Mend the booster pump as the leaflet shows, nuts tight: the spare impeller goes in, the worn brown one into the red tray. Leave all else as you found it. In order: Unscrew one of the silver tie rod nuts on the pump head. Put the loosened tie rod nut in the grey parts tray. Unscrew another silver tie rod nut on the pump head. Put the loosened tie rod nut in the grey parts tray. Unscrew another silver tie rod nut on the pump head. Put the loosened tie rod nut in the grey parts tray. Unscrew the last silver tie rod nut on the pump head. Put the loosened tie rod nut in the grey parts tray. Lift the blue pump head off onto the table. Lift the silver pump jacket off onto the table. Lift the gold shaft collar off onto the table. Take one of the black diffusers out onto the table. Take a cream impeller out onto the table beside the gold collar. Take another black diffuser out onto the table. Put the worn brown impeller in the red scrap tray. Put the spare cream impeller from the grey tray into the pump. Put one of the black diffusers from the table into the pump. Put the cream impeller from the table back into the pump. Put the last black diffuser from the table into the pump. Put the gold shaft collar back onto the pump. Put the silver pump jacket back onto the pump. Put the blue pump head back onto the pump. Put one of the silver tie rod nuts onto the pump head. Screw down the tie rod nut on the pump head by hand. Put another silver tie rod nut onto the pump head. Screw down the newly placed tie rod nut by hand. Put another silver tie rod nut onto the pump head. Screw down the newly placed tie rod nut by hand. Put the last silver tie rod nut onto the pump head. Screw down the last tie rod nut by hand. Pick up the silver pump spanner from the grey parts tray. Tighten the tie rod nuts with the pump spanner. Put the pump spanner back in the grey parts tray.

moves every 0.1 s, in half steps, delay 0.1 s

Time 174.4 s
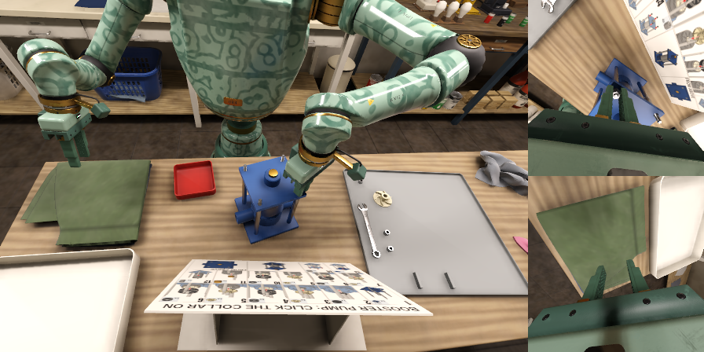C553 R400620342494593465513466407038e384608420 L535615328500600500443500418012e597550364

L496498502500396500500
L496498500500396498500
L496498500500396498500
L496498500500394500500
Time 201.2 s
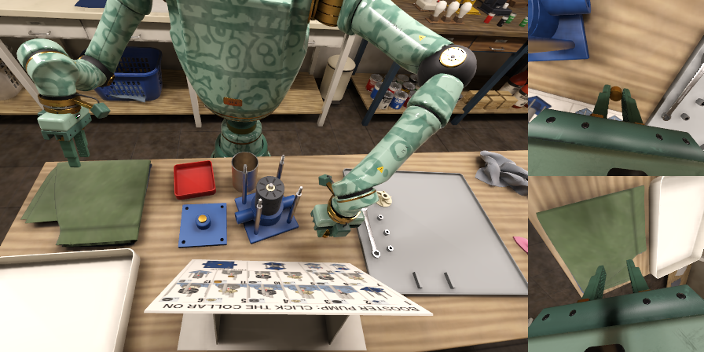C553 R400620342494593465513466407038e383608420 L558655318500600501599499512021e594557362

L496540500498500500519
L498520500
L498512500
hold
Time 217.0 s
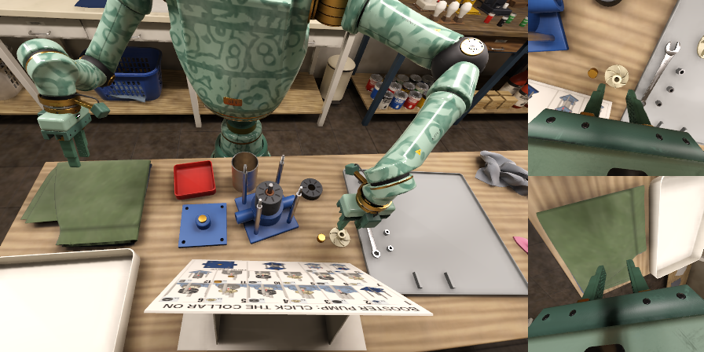C553 R400620342494593465513466407038e384608420 L571636320500600499599500512038e609553375

L500390500
L498390500e509456511
L498390500e507454511
L498392500e503456508
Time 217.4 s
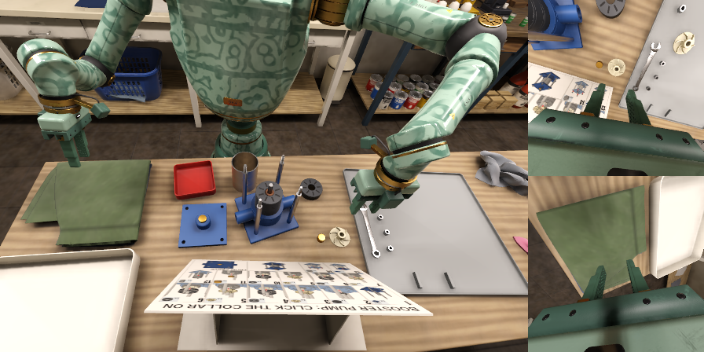C553 R400620342494593465513466407038e384609420 L571613320500600499599500512038e612544379

L500390500
L492398503502498500500
L463438510502494500500
L430482520502490500540
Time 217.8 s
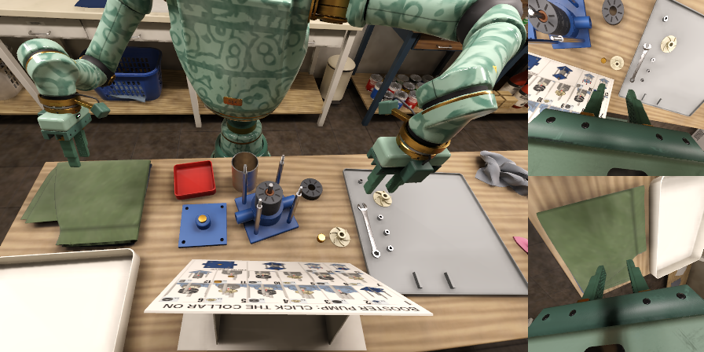C553 R400620342494593465513466407038e384608420 L568594321500600499599500514038e611537379

L410512526502488500540
L405524529500486500536
L403532531500486500500
L403534531500486500500
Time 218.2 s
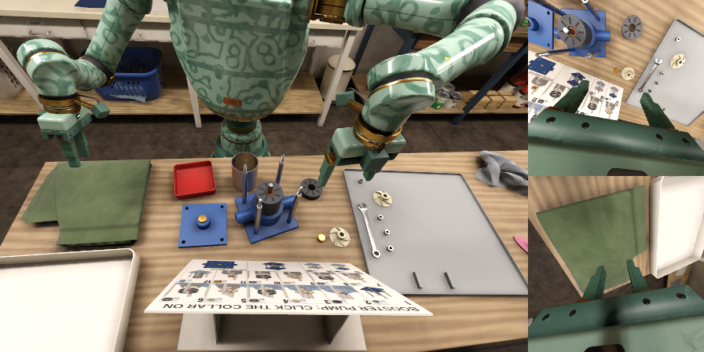C553 R400620342494593465513466407038e384608420 L549598326501600500597499523092e604535372

L401532529500486500500
L401532531500486502500
L407530528500486502500
L414526525500486502500
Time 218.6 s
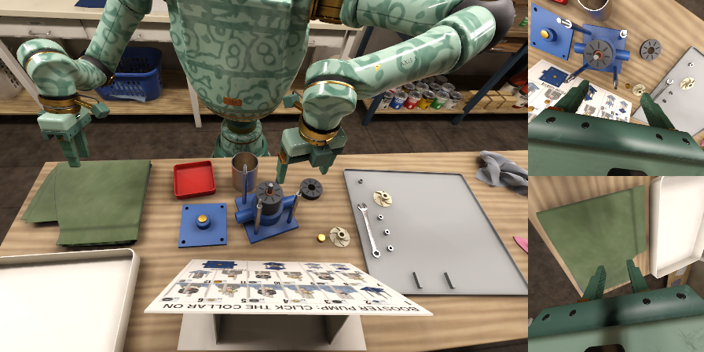C553 R399620342494593465513466407038e384608420 L528605333501600500594499533092e592535362

L434520521500490502500
L455514515498494500500
L477508507
L492502503
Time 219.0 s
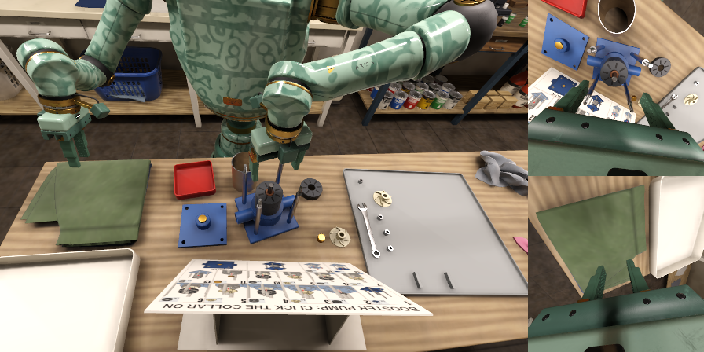C553 R399620342494593465513466407038e384608420 L518609336501600500592499538092e584535357

L500500500500500502500
hold
hold
hold
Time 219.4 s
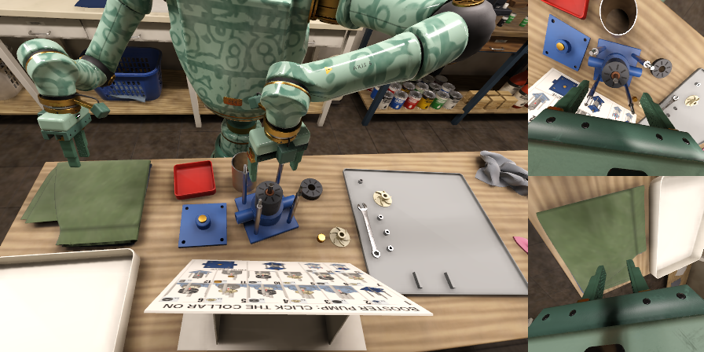C553 R399620342494593465513466407038e384608420 L518609336500600500592500538092e584535357

hold
L498534502
L498570502
L500594502
L500594500
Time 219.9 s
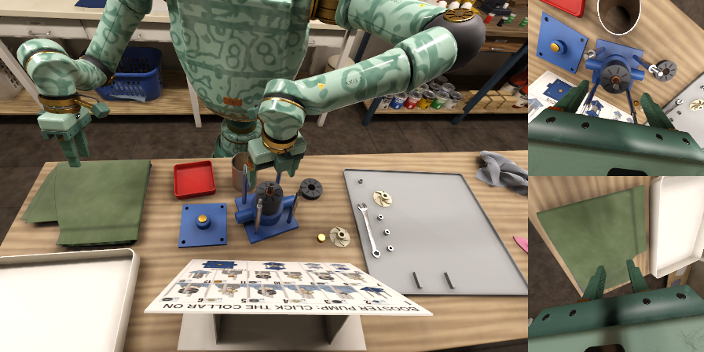C553 R399620342494593465513466407038e384608420 L517621336500600500592500538092e583542356

L500580502
L500558502
L500530502
hold
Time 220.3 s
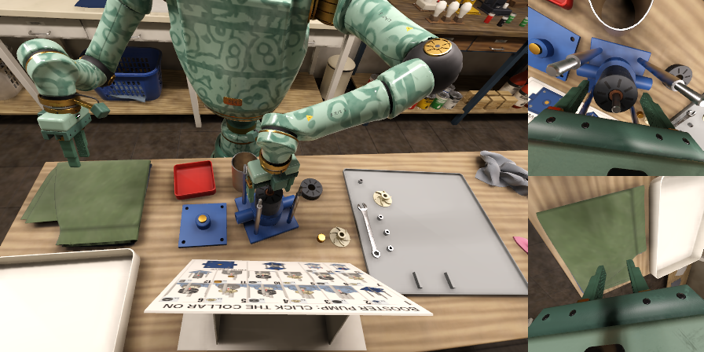C553 R399620342494593465513466407038e384608420 L517634336500600500592500538092e581551355

hold
L500498500500500500460
L500500500500500500460
L500500500500500500460
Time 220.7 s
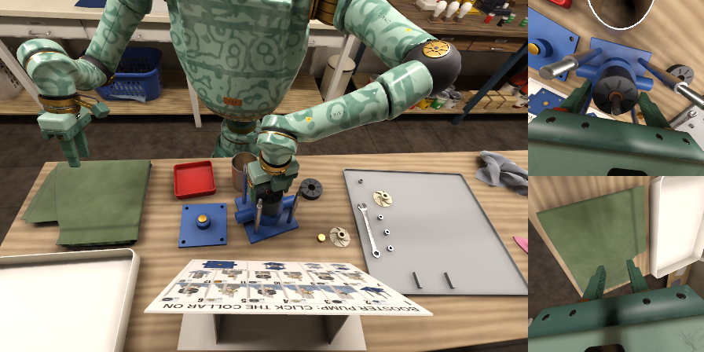C553 R399620342494593465513466407038e384608420 L517634336500600500592500538072e581551355

L500500502500500500490
L500500502500500500490
L500500502500500500490
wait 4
L500486500
L500470500
L500446500
